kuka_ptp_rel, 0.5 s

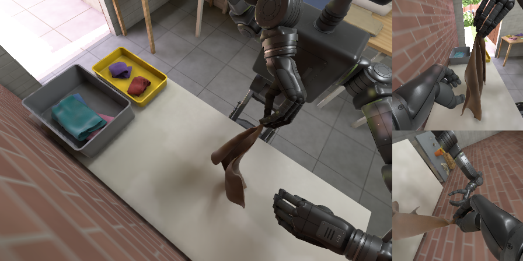R joints 148 29 -113 108 115 -37 -13, 424 17 510, 55 1 -83, 14 99 10, 0, tips 10 47 121, 18 53 125, 3 56 125, -12 45 119, -28 51 109. L joints 90 37 -62 58 128 -93 -28, 512 172 411, -39 -35 -85, -39 90 -19, 27, tips 15 -24 124, 20 -66 125, 4 -65 125, -12 -65 122, -27 -67 109. Torso joints 351. Base. Camera 714 -11 892, -38 -20 -90, -60 80 7

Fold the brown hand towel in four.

R: PTP_REL {A1 1.84, A2 0.61, A3 -0.84, A4 -3.94, A5 4.06, A6 -5.79, A7 7.09}
L: PTP_REL {A1 -2.77, A2 5.18, A3 0.34, A4 0.99, A5 1.51, A6 2.08, A7 9.69}
L: GRIP(26.1)
L: SET_index({index_x 0.7, index_y -1.6, index_z -0.1})
L: SET_middle({middle_x 0.1, middle_y -1.9, middle_z 0.8})
L: SET_ring({ring_x 0.0, ring_y -3.5, ring_z 0.1})
L: SET_little({little_x 0.0, little_y -2.6, little_z 0.0})
